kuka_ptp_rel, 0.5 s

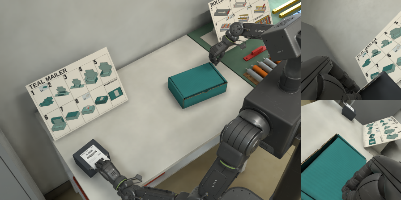R joints 46 63 -59 86 -74 55 121, 512 -303 142, 2 5 -100, 43 90 5, 0, tips 12 36 104, 17 43 106, 3 41 105, -10 42 103, -23 44 92. L joints -1 27 12 65 -18 32 44, 542 451 79, 85 -1 -53, -53 0 -85, 0, tips 13 -31 104, 18 -43 106, 3 -45 105, -10 -42 102, -24 -41 92. Torso joints 866. Base. Camera -181 819 1391, 47 -44 -76, -72 -69 -5

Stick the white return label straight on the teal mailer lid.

R: PTP_REL {A1 -0.17, A2 0.37, A3 0.05, A4 0.50, A5 0.07, A6 -0.20, A7 0.08}
R: GRIP(0.5)
L: PTP_REL {A1 -4.54, A2 1.74, A3 0.90, A4 8.31, A5 0.78, A6 -4.51, A7 2.35}
L: GRIP(0.0)
